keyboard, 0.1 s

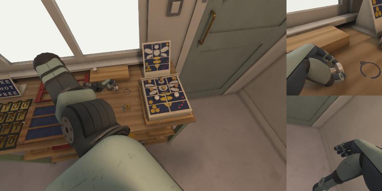R 520 355 -71, 0 100 0, 73 0 69, 81, tips 13 -10 103, 18 89 104, 3 90 105, -11 90 102. L -188 692 491, 69 72 -2, -3 0 -100, 13, tips 11 -22 104, 12 -57 105, 5 -37 53, -9 -36 46. Base. Head 47 58. Camera 714, 0 85 52, 100 0 0

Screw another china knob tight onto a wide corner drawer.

L> f2 x13
